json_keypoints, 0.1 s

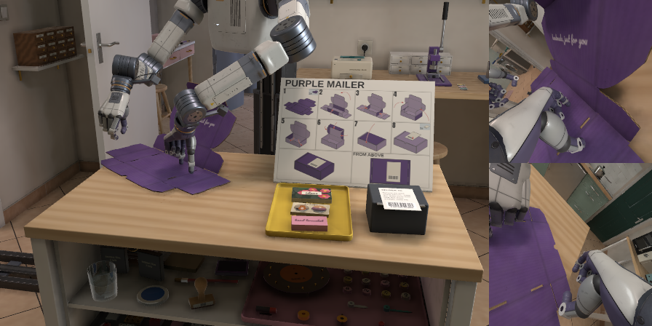R 592 -3 82, 3 -8 -100, 80 60 -3, 26, tips 16 19 106, 16 75 107, 6 44 75, -10 40 66, -22 39 60. L 498 200 23, 1 2 -100, 31 95 2, 47, tips 15 -4 124, 15 -90 126, 6 -44 74, -10 -40 66, -22 -39 60. Base. Camera 1350 1331 541, -65 -68 -34, -72 70 -1
{"right": {"points": [589.1, 7.2, 201.2, 574.2, -16.7, 82.3, 610.6, 10.9, 81.0], "thumb": [16.3, 18.6, 106.1], "index": [16.3, 74.8, 107.2], "middle": [5.8, 43.7, 74.7], "ring": [-9.9, 39.9, 66.0], "little": [-21.7, 38.6, 59.8]}, "left": {"points": [497.6, 197.6, 143.2, 508.7, 231.7, 23.8, 487.8, 167.8, 22.6], "thumb": [14.9, -4.3, 124.4], "index": [15.1, -89.8, 125.6], "middle": [6.0, -43.5, 73.9], "ring": [-9.9, -39.7, 65.8], "little": [-21.6, -39.3, 59.9]}, "base": [0.0, 0.0, 0.000]}

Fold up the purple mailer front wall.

{"right": {"points": [624.3, 44.0, 165.6, 609.7, 13.3, 48.3, 644.4, 43.0, 45.1], "thumb": [16.9, 18.5, 106.1], "index": [16.2, 74.9, 107.2], "middle": [5.9, 43.7, 74.8], "ring": [-9.8, 39.9, 65.7], "little": [-21.4, 38.6, 59.7]}, "left": {"points": [497.7, 197.7, 131.2, 509.1, 232.9, 11.8, 487.4, 166.6, 10.6], "thumb": [15.0, -2.5, 124.4], "index": [15.1, -91.4, 125.6], "middle": [6.0, -43.5, 73.6], "ring": [-10.0, -39.7, 65.7], "little": [-21.4, -39.3, 59.7]}, "base": [-0.1, 0.1, 0.000]}
